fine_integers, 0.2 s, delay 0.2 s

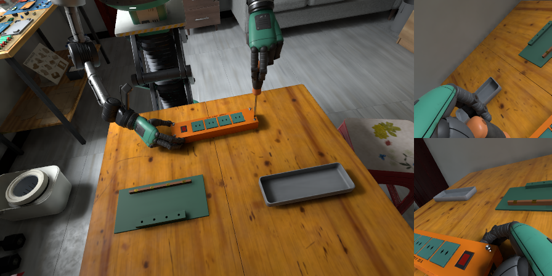R 467 48 704, -20 81 -55, 97 24 0, 68, tips 15 6 124, 23 90 125, 6 88 125, -10 43 56, -22 42 51. L 478 306 901, 2 4 -100, -99 14 -1, 24, tips 14 -27 124, 23 -65 125, 6 -67 126, -10 -43 56, -21 -38 54. Base. Camera 961 143 1237, -64 0 -77, 13 99 -10
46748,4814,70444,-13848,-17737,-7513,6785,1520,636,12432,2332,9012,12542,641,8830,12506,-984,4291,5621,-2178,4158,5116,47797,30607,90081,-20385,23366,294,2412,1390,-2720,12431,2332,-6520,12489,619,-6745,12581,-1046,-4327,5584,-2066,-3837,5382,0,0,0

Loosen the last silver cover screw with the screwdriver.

46764,4791,70463,-13838,-17729,-7492,5285,1788,3608,12044,2263,7421,12509,636,7167,12236,-1007,4235,5600,-2125,4115,5147,47607,30948,90115,-11171,29002,-242,940,1687,-5439,11514,2160,-5357,12090,568,-5224,11985,-1065,-4341,5547,-1984,-3843,5397,-12,-13,3
